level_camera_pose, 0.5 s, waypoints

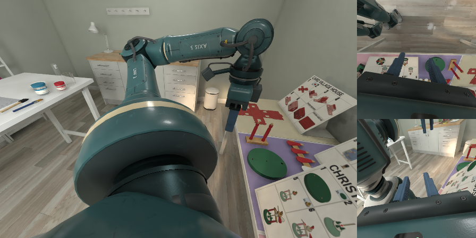R 283 251 -113, -50 26 82, 85 1 52, 34. L 154 240 308, 1 100 -1, 41 0 91, 55. Base. Head 74 37. Camera 618, 0 61 80, 100 0 0
R571563222450526582585501552034 L538560327501600499541500591055 B500500500 E500500

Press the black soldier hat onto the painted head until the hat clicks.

L539560327501600500541500591055 B500500509 E499500
